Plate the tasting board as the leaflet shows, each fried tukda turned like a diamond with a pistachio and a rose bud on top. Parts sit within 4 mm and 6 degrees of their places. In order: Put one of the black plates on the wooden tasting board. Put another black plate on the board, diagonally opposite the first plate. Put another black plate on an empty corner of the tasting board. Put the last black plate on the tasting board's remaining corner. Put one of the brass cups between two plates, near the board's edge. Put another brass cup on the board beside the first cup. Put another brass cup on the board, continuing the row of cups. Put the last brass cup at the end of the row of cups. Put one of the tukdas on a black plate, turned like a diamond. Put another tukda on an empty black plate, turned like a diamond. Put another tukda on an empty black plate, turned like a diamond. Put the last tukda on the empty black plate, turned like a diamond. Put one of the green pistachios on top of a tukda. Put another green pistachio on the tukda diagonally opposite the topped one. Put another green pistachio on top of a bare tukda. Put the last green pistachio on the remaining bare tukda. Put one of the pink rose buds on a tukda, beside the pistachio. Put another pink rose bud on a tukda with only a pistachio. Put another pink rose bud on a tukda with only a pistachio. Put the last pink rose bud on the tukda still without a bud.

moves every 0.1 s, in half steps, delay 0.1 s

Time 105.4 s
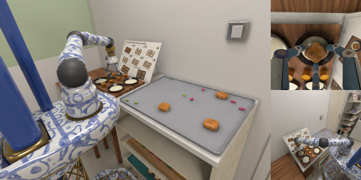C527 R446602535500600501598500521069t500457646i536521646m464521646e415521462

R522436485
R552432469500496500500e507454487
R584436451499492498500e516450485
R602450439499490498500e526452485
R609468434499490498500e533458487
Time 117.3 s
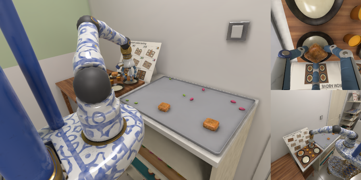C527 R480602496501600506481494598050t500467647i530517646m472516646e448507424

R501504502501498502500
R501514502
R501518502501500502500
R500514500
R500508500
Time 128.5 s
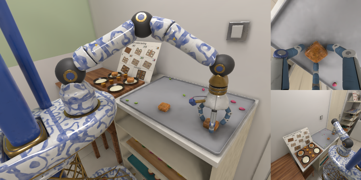C527 R568611369500600500549500587070t500457647i537521647m463522647e506510407

R500500500
hold
Rt500503500i498498500m502499500
Rt500505500i496497500m504497500
Rt500505500i496497500
Rt500505500i495498500m504497500
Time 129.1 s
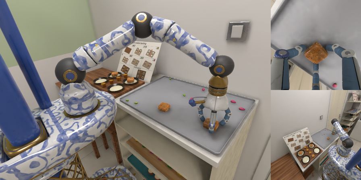C527 R568611369500600500549500587062t500461647i534519647m466520647e506510407

Rt500506500i495498500m504498500
Rt500506500i495498500m505498500
Rt500506500i495497500m505498500
Rt500502499i497498499m503498499
Rt500504498i494496498m506496498
hold
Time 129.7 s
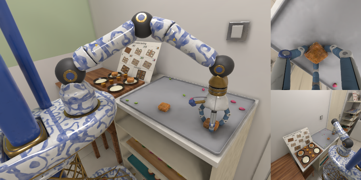C527 R568611369500600500549500587053t500466647i530517647m469518647e506510407

hold
hold
R500488500
R498476501
R490462510500502500500
R479452522
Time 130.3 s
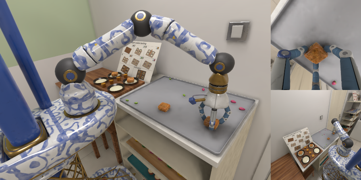C527 R567606370500600500549500587052t500466646i529517646m470517646e504507408

R455448543500504500500e458450543
R434450565500508500500e440440560
R418460580500510503500e428438564
R410472586500512503500e420442560
R408486590500512503500e418450557
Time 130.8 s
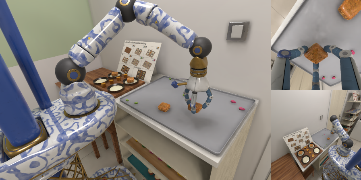C527 R550595387501600500556500583051t500467646i529517646m470517646e488492422

R408494590500512503500e418458552
R407498592500514503500e418464547
R407500592501516502500e414468543
R405500593501518502500e412472537
R407502592500518503500e411478532
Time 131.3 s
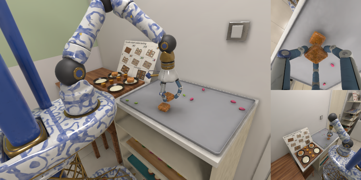C527 R525594411501600500566499575051t500467646i529517646m471517646e464481434

R408502590500518503500e411482527
R407500592500518503500e409484523
R407500592501518502500e409488521
R407500592501518502500e408494516
R408500590501520502500e409500511
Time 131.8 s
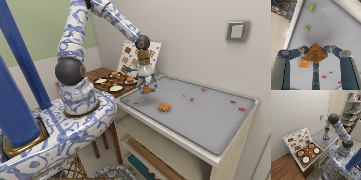C527 R501594435501600499578500562051t500467646i529517646m471517646e439478440

R407500589501520502500e412504508
R405500590501520502500m503497499e413508505
R408500590501518502500e415512506
R408500590501518502500e418518503
R408500590501518502500e422520501
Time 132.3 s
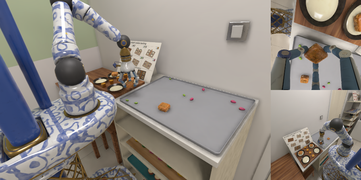C527 R476594459501600499588499548051t500467646i528517646m470516646e415480441

R407500592502518503500e426524500
R407500592502518503500e432528501
R408500590501516502500e437530501
R407500592501514502500e443534502
R408500590501514502500e450536504
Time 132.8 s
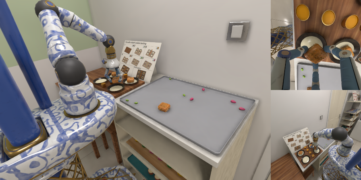C527 R452594483501600499594500533051t500467646i528517646m470516646e396488441

R408500590501514502500e455540508
R408504590501512502500e460542511
R410508589501510502500e468544515
R419514582501508502500e476546519
R431518570501506502500e485544520
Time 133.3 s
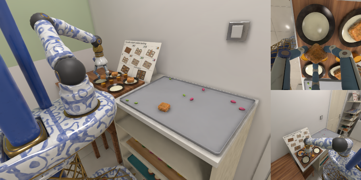C527 R428596506501600499597499523051t500467646i528517646m470516646e386500445

R451524551e491536517
R472524532504502502500
R488516514
R498506504501500502500i497496498m504499499
hold
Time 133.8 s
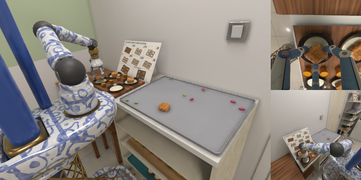C527 R420601513500600500598500521050t500467646i528516646m470516646e385506447

hold
hold
hold
R503506498i496498499m503498499
R503514495
R502516496
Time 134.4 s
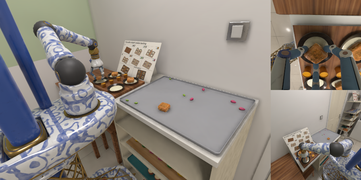C527 R420602513500600500598500521050t500467646i529516646m471517646e385507448

R502514499
R500510500
R500508500
hold
hold
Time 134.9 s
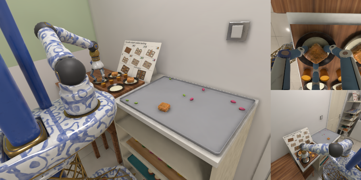C527 R421605513500600500598500521050t500467646i529516646m471516646e385508449

hold
Rt500502500i498499500m501499500
Rt500499500i499500500m500500501
Ri501500500m499501500
Rt500498500i502501500m499501500
Rt500498500m498501500
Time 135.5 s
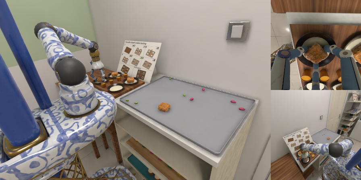C527 R421605513500600500598500521053t500465646i530517646m470517646e385508449

Rt500497500i503502500m497501500
Rt500494500i505503500m495503500
hold
Ri503502500
hold
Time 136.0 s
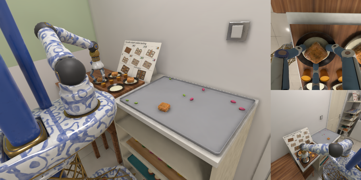C527 R421605513500600500598500521066t500458646i535520646m464521646e385508449

Rt500499500m499501500
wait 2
R500484500t500499500i502501500m499501500
R503468498
R515454483500502500500
R534450466500504500500e501464476
R560456440500506500500e507456474
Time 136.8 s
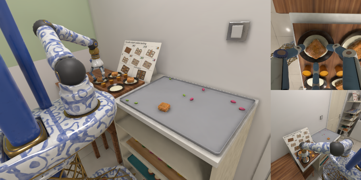C527 R423598511500600500598500520069t500458646i537521646m463521646e385502445

R581472418500510500500e516452475
R595486407499514498500e526454482
R598494405499514498500e531462488
R600498403499516498500e536468494
R598500402497518500500e541472501
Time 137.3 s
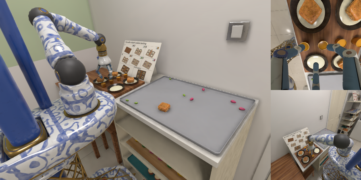C527 R445592488500600501600500510069t500458646i537521646m463521646e393490440

R597500403497520500500e548476506
R598500405499520498500e551478510
R600500401499522498500e560482514
R598500402499522498500e566486516
R600500403498522497500e573492519
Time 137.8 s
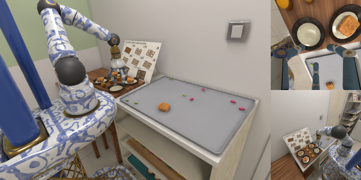C527 R470592463499600501600501491069t500458646i537521646m463522646e408484443

R600498403496522498500e582494520
R598500402497522500500e590498518
R600500404499520498500e596502516
R600498403499518498500e600508510
R600500403499518498500e606512505
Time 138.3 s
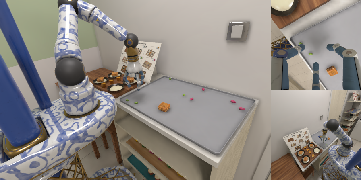C527 R496592438500600501596501472069t500458646i537521646m463522646e433483446

R598504402499516498500e611518499
R597510403499514498500e613522495
R589522412499512498500e609530490
R576532425499510498500e598534486
R552536449e571530490
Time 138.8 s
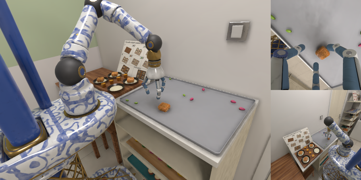C527 R520596413499600501592501460069t500458646i537521646m463522646e463490444

R528534471500504497500
R511520489
hold
R501500502499500498500
hold
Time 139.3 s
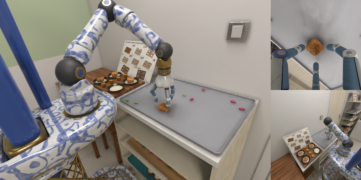C527 R526601408500600501591500458069t500458646i537521646m463522646e469493443

R500500500
R499502498
R496510498500502500500
R495520497500504500500
R496530498500504500500
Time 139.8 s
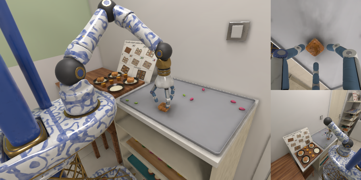C527 R526603408500600500590500457069t500458646i537521646m463522646e470494443

R498536501
R500532500
R500522500
R500512500
R500504500
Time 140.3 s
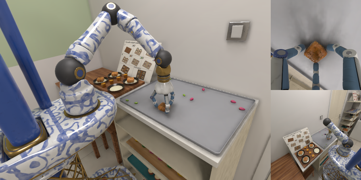C527 R525610407500600500590500456069t500458646i537521646m463522646e473497444

hold
hold
Rt500505500i496498500m504497500
hold
hold
Rt500504500i496498500m504498500
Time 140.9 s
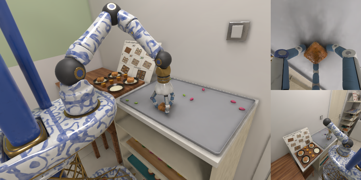C527 R525611407500600500590500456062t500462646i534519646m466519646e473497444

Rt500504500m504498500
Rt500504500i496498500m504498500
Rt500504500m504498500
Rt500501500i499499500m502499500
Rt500504499i495497499m506497498
hold
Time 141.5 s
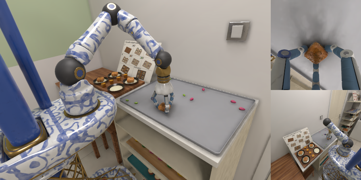C527 R525611407500600500590500456054t500466647i531518646m470518647e473497444

Rt500505499i494497499m506496499
Rm505496499
hold
hold
hold
hold
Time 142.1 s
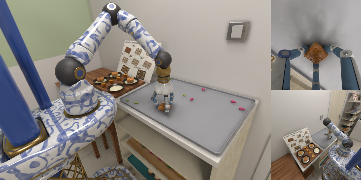C527 R525611407500600500590500456052t500466647i530517646m471517647e473497444

R500488500
R498476501
R491462507500498500500e471482505
R479454519498494501500
R455448543498490501500
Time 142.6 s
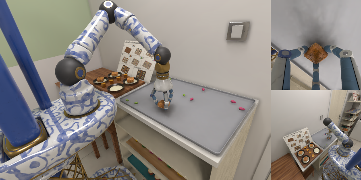C527 R523603409500600500590500457051t500467646i530517646m471517646e467493445

R434450565500486500500
R417460578500480500500e389460508
R410474586498476501500e385470506
R407488589500472503500e393478500
R405494590500470503500e398482494
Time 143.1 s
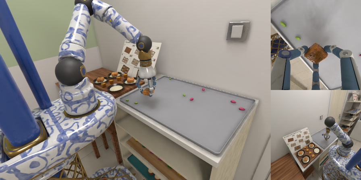C527 R502594430501600500597499475051t500467646i529517646m471517646e439483446

R406498587500470503500e404486489
R405500590501468502500e409490485
R405502590501470502500e416496484
R405502590501470502500i497496499e422500482
R407504589501472502500e431506483
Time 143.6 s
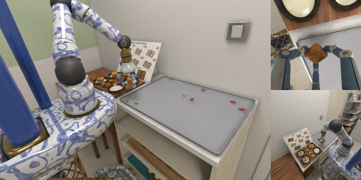C527 R477594453501600499600499503051t500467646i529517646m471516646e414481442

R409506588501476502500e437512488
R417512578501482502500e448518495
R426520568501486502500e461520503
R449524548501490502500e476520509
R471524531
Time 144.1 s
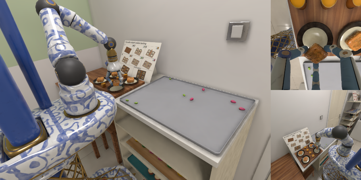C527 R457598472501600499598499519051t500467647i530516646m472516646e400486441

R488516514
hold
R500500500501500502500
Ri496498499
hold
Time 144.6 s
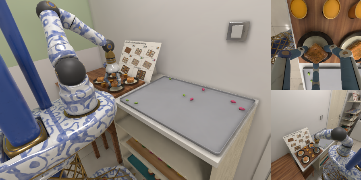C527 R455600474500600500598500520051t500467647i530516646m472516646e400487442

R500508497
R499516496501500502500
R500518497
R502514499
R500512500
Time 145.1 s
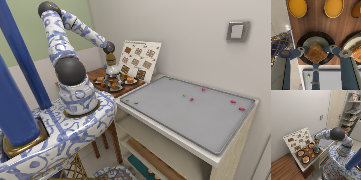C527 R455604473499600500598501520051t500467646i530516646m472516646e401488444

R500508500
hold
R500500500
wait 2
Rt500502499i498499499m501498499
Rt500499500i499500500m501500500
Ri501500500m499501500
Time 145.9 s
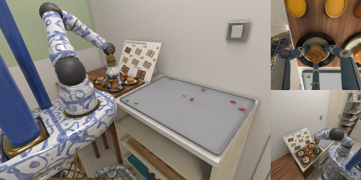C527 R455605473499600500598501520051t500466646i530517646m471516646e402489445

Rt500498500i502501500m499501500
Rt500498500i502501500m498501500
Rt500497500i503502500m497501500
Rt500494500i506504500m494503500
Ri504503500
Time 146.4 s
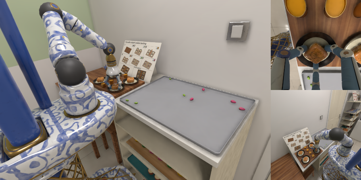C527 R455605473499600500598501520058t500463647i533518646m469518646e402489445

Rm496503500
hold
hold
hold
R500490500
R499478498
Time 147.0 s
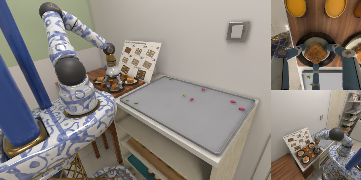C527 R455605473499600500598501520067t500459647i536520646m464521646e402488444

R499472498
R500472500
R501482502
hold
hold
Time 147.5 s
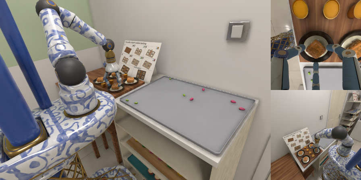C527 R455599473499600500598501520067t500459647i536521646m464521646e401485441

hold
R505492491500494500500t500505500i496498500m505497500e498496494
R511486479502488499500t500511500i491495500m509494500
R520486461502476499500t500512500i490494500m510494500
R529492446500464500500t500512500i490494500m510494500
